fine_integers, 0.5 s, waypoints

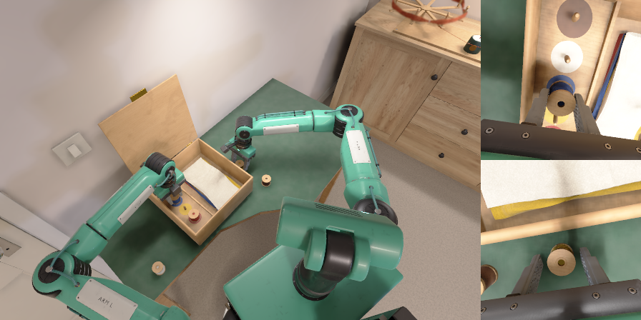R 597 -180 31, -5 17 -98, 97 25 -1, 56. L 572 128 103, 0 0 -100, 25 -97 0, 36. Base. Camera 29 182 1019, 48 -31 -82, -57 -82 -2
59692,-17979,3104,-18380,-23620,-1559,5593,57189,12845,10325,31151,3894,-34,3622,0,0,0

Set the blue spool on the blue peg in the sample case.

59692,-17979,2704,-18536,-23483,-1544,5593,57189,12845,9125,31167,3935,13,3054,-1,3,2
